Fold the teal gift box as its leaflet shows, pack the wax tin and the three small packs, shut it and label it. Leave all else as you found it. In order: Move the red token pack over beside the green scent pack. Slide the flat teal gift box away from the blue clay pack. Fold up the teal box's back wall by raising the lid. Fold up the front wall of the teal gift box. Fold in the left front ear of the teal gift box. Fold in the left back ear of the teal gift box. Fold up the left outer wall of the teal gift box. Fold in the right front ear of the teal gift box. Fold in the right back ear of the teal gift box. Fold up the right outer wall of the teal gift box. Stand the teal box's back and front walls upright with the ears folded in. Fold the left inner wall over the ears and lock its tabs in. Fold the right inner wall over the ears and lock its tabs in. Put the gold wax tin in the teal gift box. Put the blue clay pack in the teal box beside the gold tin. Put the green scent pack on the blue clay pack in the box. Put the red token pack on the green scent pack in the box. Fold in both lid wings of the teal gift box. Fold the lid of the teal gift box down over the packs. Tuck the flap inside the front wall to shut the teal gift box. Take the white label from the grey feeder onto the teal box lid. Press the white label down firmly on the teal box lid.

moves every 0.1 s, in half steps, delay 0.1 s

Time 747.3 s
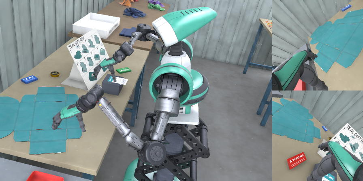C531 R478690595500600500402500518096t515488623i521606624m504606625r487607622l472604602e528641672 L452692481500600500599500483096t515512623i521394624m504394625r487393622l472396602e540695455

hold
R500500496500490500500t500505501i500495501m500495500r500495500l500497502
R498502490500476500500
R498504486499464502500i500495501m500495500r500495500l500497502
R499506484499460502500t500504500i500496500m500495500r500495500l500496502
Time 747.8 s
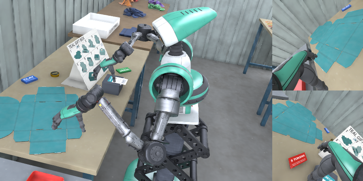C531 R478690593500600500400500504093t515493624i521600625m504602625r488602622l472601604e530642673 L452693481500600500599500483096t515512623i521394624m504394625r487393622l472396602e540695455

R499506484499460502500t500506501m500499500
R499504484500462500500t500513502i500494501m500498500
R498504486500462500500t500503500i500499500
R496504485497462501500t500497499i500501500m500498500e514500509
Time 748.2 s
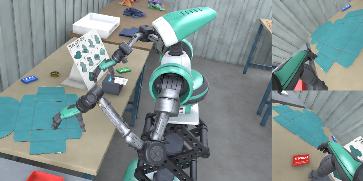C531 R477691589499600500403499476080t515502626i521595626m504599625r488598622l472598606e533643675 L452693481500600500599500483096t515512623i521394624m504394625r487393622l472396602e540695455

R496504485497460501500t500494499
R499504484499460502500
R499506484500462500500
R496504485500462500500
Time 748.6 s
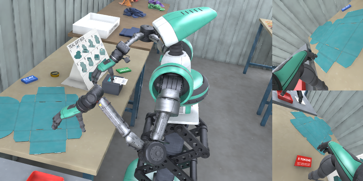C531 R477692586499600500413499450086t515496624i521597626m504598625r488598622l472598606e534644676 L452693481500600500599500483096t515512623i521394624m504394625r487393622l472396602e540695455

R496508485497462501500
R498516486497466501500
R501532489500472500500
R500550491500480500500
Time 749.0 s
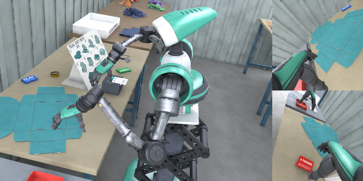C531 R476696583499600499428499431086t515496624i521597626m504598625r488598622l472598606e534646676 L452693481500600500599500483096t515512623i521394624m504394625r487393622l472396602e540695455

R500570496500490500500e495526496
R500582500e497528496
R502568501e499524497
R502534501
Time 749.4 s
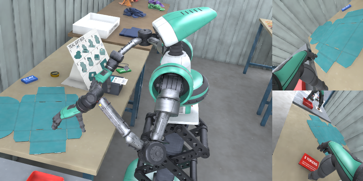C531 R476711583499600499431499428086t515496624i521597626m504598625r488598622l472598606e533651675 L452693481500600500599500483096t515512623i521394624m504394625r487393622l472396602e540695455

hold
hold
hold
R500502500l500503499
R503520499t500505500i500496500m500495500r500495500l500499500
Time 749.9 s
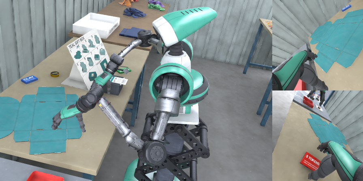C531 R476712583499600499431499428086t515496624i521597626m504598625r488598622l472598606e533652675 L452693481500600500599500483096t515512623i521394624m504394625r487393622l472396602e540695455

R506538501499500502500
R506546501i500496500m500495500r500495500l501495502
R504542502t500504500i500496500m500495500r500495500l500495502
R500526500t500504500i500496500m500495500r500495500l500494502
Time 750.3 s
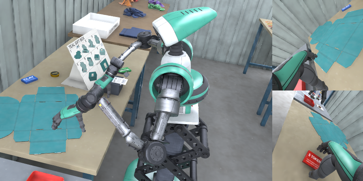C531 R477719583498600499431498428076t515501625i521593626m504592625r488592622l473593608e533656675 L452693481500600500599500483096t515512623i521394624m504394625r487393622l472396602e540695455

Rt500504500i500496500m500495500r500495500l499494501
Rt500504500i500496500m500495500r500495500l500497500
Rt500504500i500496500m500495500r500495500l499500499
Rt500504500i500496500m500495500r500495500l499503498
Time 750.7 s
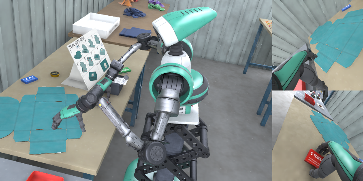C531 R477721583498600499431498428066t515506625i521588626m504586625r488586622l473583611e533657675 L452693481500600500599500483096t515512623i521394624m504394625r487393622l472396602e540695455

Rt500504500i500496500m500495500r500495500l499503498
R500500500t500504500i500496500m500495500r500495500l499504498
R500504500t500504500i500496500m500495500r500495500l499508498
Rt500504500i500495500m500495500r500495500
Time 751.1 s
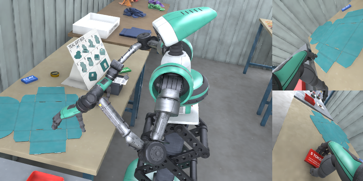C531 R477721583498600499431498428057t515510625i521583626m504581625r488581622l473582611e533657675 L452693481500600500599500483096t515512623i521394624m504394625r487393622l472396602e540695455

Rt500504500i500495500m500495500r500495500
Rt500505500i500495500m500495500r500495500
Ri500495500m500495500r500495500
Rt500501500i500494500m500499500r500495500
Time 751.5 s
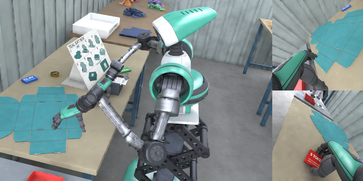C531 R477721583498600499431498428049t515512625i521577626m504575626r488574622l472590609e533657675 L452693481500600500599500483096t515512623i521394624m504394625r487393622l472396602e540695455

Ri500494500r500500499
Ri500497500m500501500r500501500
Rt500506499i500498499m500498499r500499500
Rt501512499i500496499m500496499r500499500
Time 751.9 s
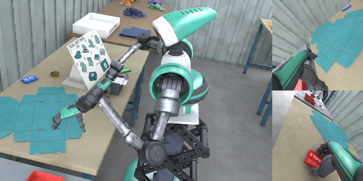C531 R477721583498600499431498428048t515511625i521573626m504574626r488573621l472590609e533657675 L452693481500600500599500483096t515512623i521394624m504394625r487393622l472396602e540695455

Rt501516499i500493499m500495499r500498500
Rt501515499
hold
Rt501515498i500492498r500498499
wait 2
R503480499
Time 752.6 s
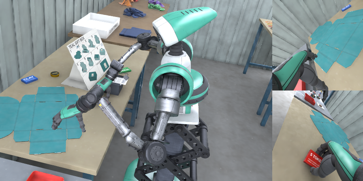C531 R477721583498600499431498428045t515512624i521573625m504573625r487572621l472590609e533657675 L452693481500600500599500483096t515512623i521394624m504394625r487393622l472396602e540695455

R503456499
R500424500500500500500e501462507
R502408501e501454507
R502402510498498499500e511456510
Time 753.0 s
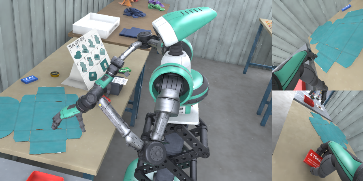C531 R477714583499600499431498428045t516513624i521573625m504573625r487572621l472590609e534653676 L452693481500600500599500483096t515512623i521394624m504394625r487393622l472396602e540695455

R508410524498496499500
R517432548496492500500
R526458570493488501500
R531480593491484500500
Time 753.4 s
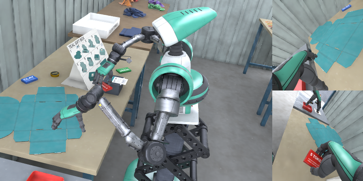C531 R480695589499600497434496425045t516513624i521573625m504573625r487572621l472590609e544646682 L452693481500600500599500483096t515512623i521394624m504394625r487393622l472396602e540695455

R536492606488484501500
R538498611488482501500t499515498m500496499r500499500
R538500611488482501500
R536502610491482500500
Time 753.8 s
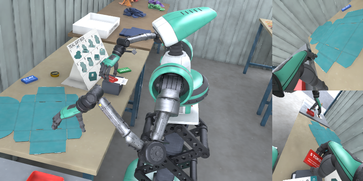C531 R486693607498599490442491419045t516513624i521573625m504573625r487572621l472590609e563647688 L452693481500600500599500483096t515512623i521394624m504394625r487393622l472396602e540695455

R534504609494484499500
R531508610498484499500
R529514611502486501500
R527520610507486499500
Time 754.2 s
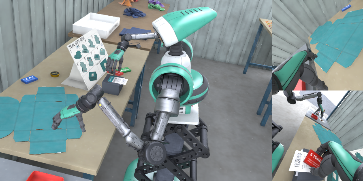C531 R494694632499599485453486413045t515513624i521573625m504573625r487573621l472590609e583645688 L452693481500600500599500483096t515512623i521394624m504394625r487393622l472396602e540695455

R523524609512488499500
R519530604516490499500
R518538597518492500500
R515550576513492500500
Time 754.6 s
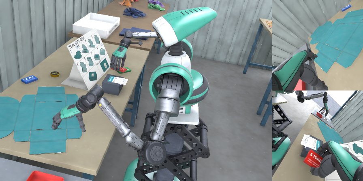C531 R498698651499600491459491409045t515513624i521573625m504573625r487573621l472590609e587645688 L452693481500600500599500483096t515512623i521394624m504394625r487393622l472396602e540695455

R511564552509494500500
R505578527
R502586510
R499572502502500501500
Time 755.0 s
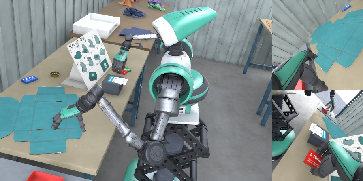C531 R500713663500600497463497407045t515513624i521573625m504573625r487573621l472590609e586646688 L452692481500600500599500483096t515512623i521394624m504394625r487393622l472396602e540695455

R500550500
R500526500502500501500
hold
Rt501514499m500495499
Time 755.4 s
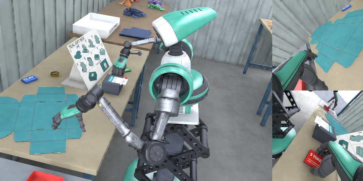C531 R500721664499600499463498407045t515513624i521573625m504573625r487573621l472590609e584646688 L452692481500600500599500483096t515512623i521394624m504394625r487393622l472396602e540695455

hold
R499500502500500500500
hold
hold
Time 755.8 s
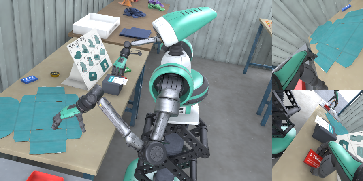C531 R500721664499600499463499407045t515512624i521573625m504573625r487573621l472590609e584647688 L452693481500600500599500483096t515512623i521394624m504394625r487393622l472396602e540695455

hold
R500500500500500500500
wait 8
Rt500508499i500496499m500498499r500499500
R501502498t500501500i500499500m500499500r500499500
R501504498498500499500t500499500i500501500m500501500r500501500l500501500
Rt500499500i500502500m500502500r500502500l500502499
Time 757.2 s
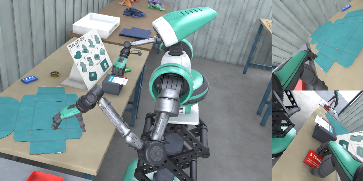C531 R500721663499600499463499407047t515511624i521574625m504573625r487573622l472590609e584647688 L452692481500600500599500483096t515512623i521394624m504394625r487393622l472396602e540695455

Rt500498500i500502500m500503500r500503500l500503499
Rt500497500i500503500m500503500r500503500l500504499
Rt500492500i500510500m500511500r500512500l500507497
Rt500485500i500515500m500515500r500515500l500510495
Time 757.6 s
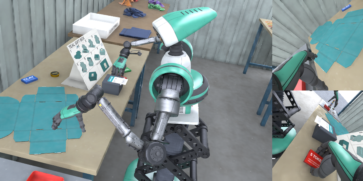C531 R500721663500600499463499407051t515511624i521576625m504577625r487576622l472592608e584647688 L452693481500600500599500483096t515512623i521394624m504394625r487393622l472396602e540695455

Rt501478499i500518500m500519500r500517500
Rt501479497i500513500r500514500
Rm500510500l499506497
Rt500499500m500506500l499506497
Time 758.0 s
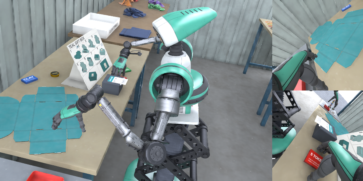C531 R500722663500600499463499407092t516488623i521596625m504595625r487596622l473598605e584647688 L452693481500600500599500483096t515512623i521394624m504394625r487393622l472396602e540695455

Rt499507502m500505500l499504498
Rt499510502l500501499
R500500500t500505501m500502500l500499501
R500498500t500507502i500497501m500497500l500496502
R500488500t500511502i500495501m500495500
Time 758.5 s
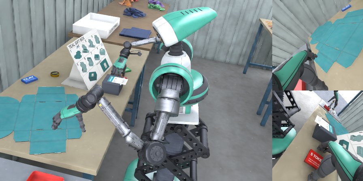C531 R500722663500600498463498407090t515493624i521597625m504600625r487598622l472602603e584647688 L452692481500600500599500483096t515512623i521394624m504394625r487393622l472396602e540695455

R503466499t500513502i500494501m500495500
R503440499499502502500t500510501m500497500
R503416499t500494498i500505499m500502500
R498406495t500491498
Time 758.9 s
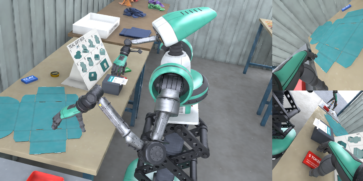C531 R500715663499600498463498407073t515505626i521591627m504595625r487598622l472599605e586645688 L452693481500600500599500483096t515512623i521394624m504394625r487393622l472396602e540695455

R491408482497500501500
R483422461493502501500
R472442438490502502500
R464458418489504504500
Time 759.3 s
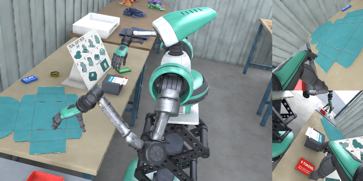C531 R498696658498600496462495408086t515497624i521597625m504597625r487598622l472599605e587644688 L452692481500600500599500483096t515512623i521394624m504394625r487393622l472396602e540695455

R458466407488504506500
R458470402487504505500
R458472402487504505500
R467476420488504506500
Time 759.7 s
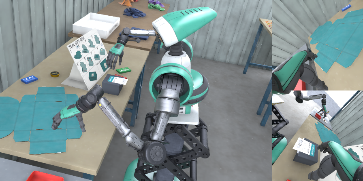C531 R491690641495599489460488409086t515496624i521597625m504597625r487598622l472599605e580645689 L452693481500600500599500483096t515512623i521394624m504394625r487393622l472396602e540695455

R483486456
hold
L502498501
hold
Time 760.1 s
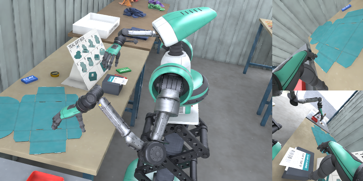C531 R486687631493598484459483411086t515496624i521597625m504597625r487598622l472599605e575646689 L452693481500600500599500483096t515512623i521394624m504394625r487393622l472396602e540695455

R500500500
hold
Lt514491502i501494498m500497500
Lt545465498i502482491m500486497r499494498l499499499
Lt560434481i504473484m500477494r498484493l497496498
